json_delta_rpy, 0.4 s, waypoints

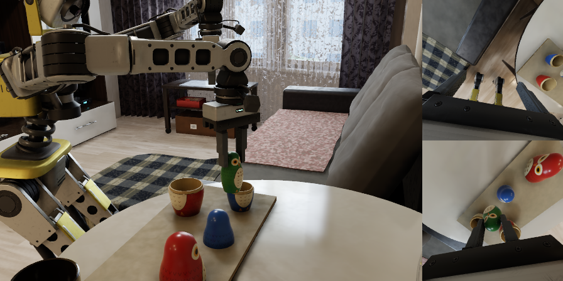R 515 -353 171, -1 0 -100, -80 -59 1, 34. L 472 40 278, 0 0 -100, 0 -100 0, 110. Base. Camera 490 -1098 458, -2 95 -31, 100 1 -3

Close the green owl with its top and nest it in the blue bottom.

{"right": {"position": {"x": 96.1, "y": 57.5, "z": -19.2}, "rotation": {"roll": 0.2, "pitch": -0.3, "yaw": -15.8}, "grip": 0.00}, "left": {"position": {"x": 0.0, "y": 0.1, "z": -0.2}, "rotation": {"roll": 0.0, "pitch": 0.1, "yaw": 0.0}}}
